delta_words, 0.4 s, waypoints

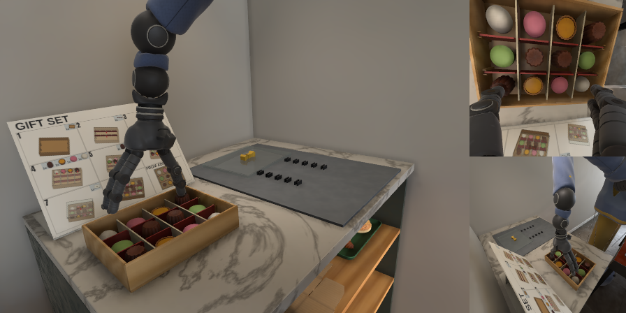R -222 283 626, -14 98 -12, -69 -18 -70, 152, tips 0 -93 176, 15 91 178, -15 90 179. Base. Camera 1225, -2 30 95, 100 6 0

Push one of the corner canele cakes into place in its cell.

R left 2 near 3 tipaway 0t500502501i500499500m500499500 B500500500
